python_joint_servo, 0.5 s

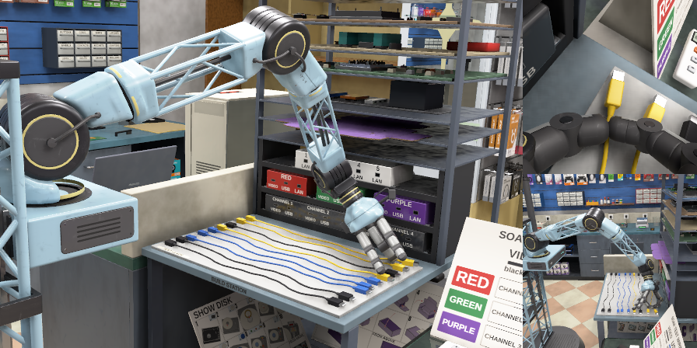R joints 15 66 20 80 96 -55 22, 889 -214 21, 20 -64 -74, -86 -48 19, 0, tips 0 -12 159, 30 121 160, 0 7 162, -30 123 159. Torso joints 630. Base. Camera -443 -998 579, 71 67 -23, 69 -72 3
arm.servo_j([0.260, 1.147, 0.342, 1.391, 1.677, -0.954, 0.390])
arm.gripper.move(0.000)
arm.move_thumb(0.000, -0.012, 0.159)
arm.move_index(0.030, 0.121, 0.160)
arm.move_middle(0.000, 0.007, 0.162)
arm.move_ring(-0.030, 0.123, 0.159)
torso.move(0.630)
base.move(0.000, 0.000, 0.000)

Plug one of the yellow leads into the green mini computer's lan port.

arm.servo_j([0.219, 1.153, 0.350, 1.368, 1.739, -1.070, 0.298])
arm.move_thumb(0.000, -0.002, 0.153)
arm.move_index(0.030, 0.115, 0.165)
arm.move_middle(0.000, -0.010, 0.151)
arm.move_ring(-0.030, 0.115, 0.165)
